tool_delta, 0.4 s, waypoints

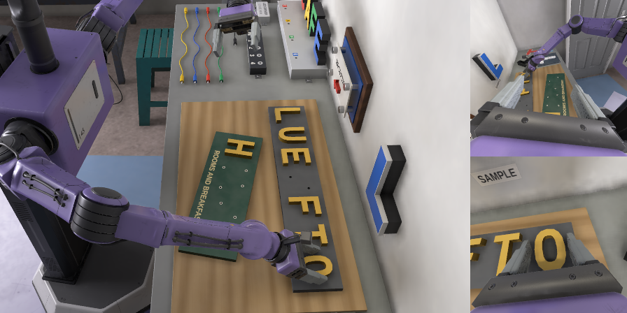R 205 1018 585, 76 64 7, 9 0 -100, 71. L 6 719 1054, -7 31 -95, -94 31 17, 94. Camera 1063, 1 73 68, 100 -1 0

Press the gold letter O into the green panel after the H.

R499500501500500500460 L500500500500500500500
